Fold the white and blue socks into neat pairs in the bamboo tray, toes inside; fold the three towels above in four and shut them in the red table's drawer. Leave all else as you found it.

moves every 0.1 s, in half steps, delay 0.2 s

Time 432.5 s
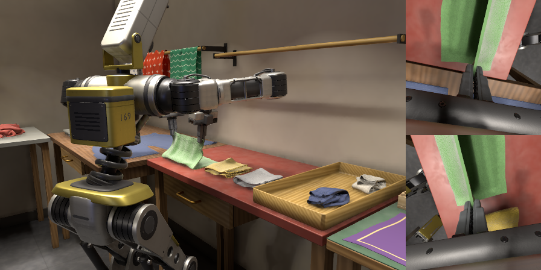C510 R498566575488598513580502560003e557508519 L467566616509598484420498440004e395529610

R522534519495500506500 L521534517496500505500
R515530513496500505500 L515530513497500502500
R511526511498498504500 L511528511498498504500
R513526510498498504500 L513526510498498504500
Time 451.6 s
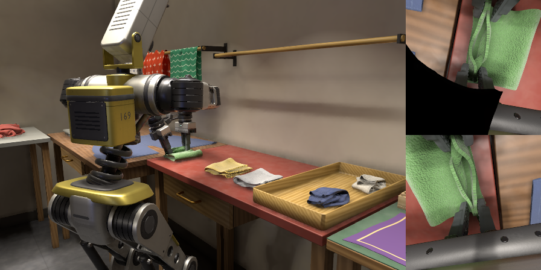C510 R478584626502600494440506580026e504519563 L459584612531593517559495420026e370534607

R492500509 L494502509
R491500512 L490502513
R490502513 L489500516
R490496513 L491494512
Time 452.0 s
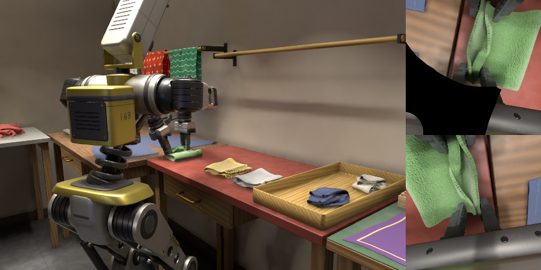C510 R477584628502600495440505580026e500519564 L458584613532593517559494420026e368533607

R496468505504500502500 L498468504504500502500e503478508
R505442494506502505503e556460495 L502442496506502505503
R521444479508514507500 L504444489508514507500
R527460467506526508503 L503460488508524507503
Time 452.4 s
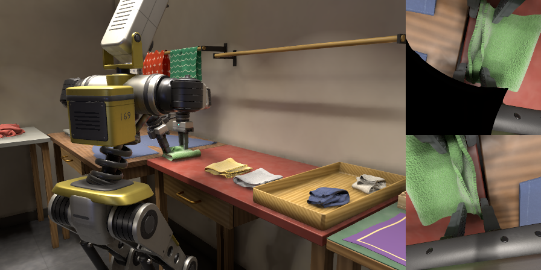C510 R476580629501600496440503580027e502515564 L457580615531593519559496420027e368529608

R534470462506530508500 L503472488508530507500
R535470460506532508504 L503470488508532507504
R535472460506532508500 L500470487508532507500
R534472462506532508503 L500472487506532505503
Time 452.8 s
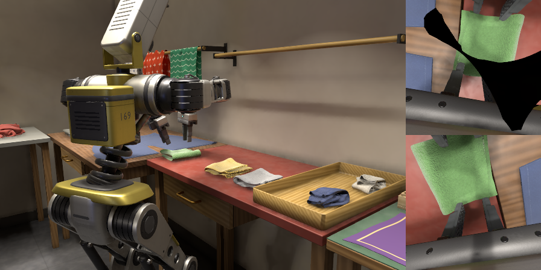C510 R481572623496600501453497588032e517511559 L458572613530594519547503412032e370526609

R534470462506532508500 L503472488506532505500
R534470462506530508503e559480455 L501470489508532507503
R535472460506530508500e555480453 L500470487508532507500
R535472460504532509503 L500472487508530507503
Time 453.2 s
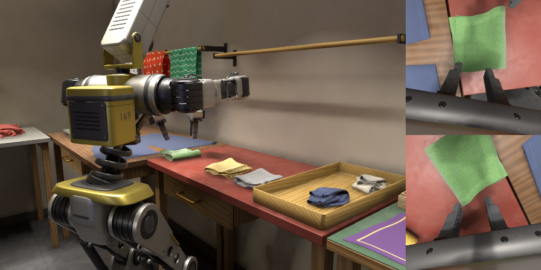C510 R489565614491599509479489597042e536507548 L458565610530594516521510403042e371522610

R534472462504532509500 L501472489508530507500
R533472464506528508500 L503474490505528506500
R521482479504518505500 L502484493504518505500
L500494497
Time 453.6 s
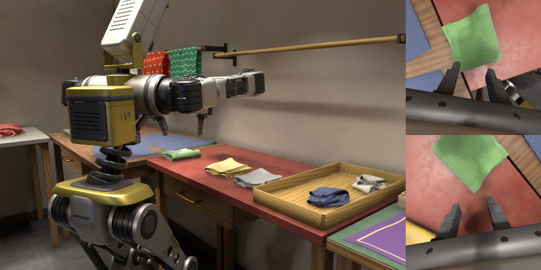C510 R496559606488598516502484599045e547505537 L458558607529595515498516401045e372518611

hold
hold
hold
hold
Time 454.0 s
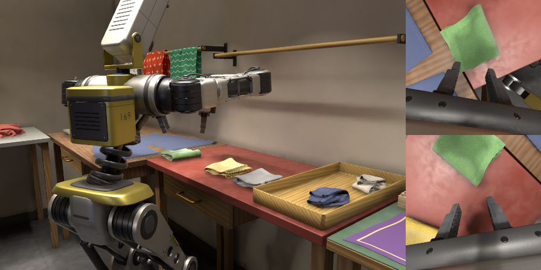C510 R498557604487598518508483598045e547504535 L458557607528595515492518402045e373518611

hold
R497502500
hold
R500500500
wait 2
R500500500 E506501
E524506
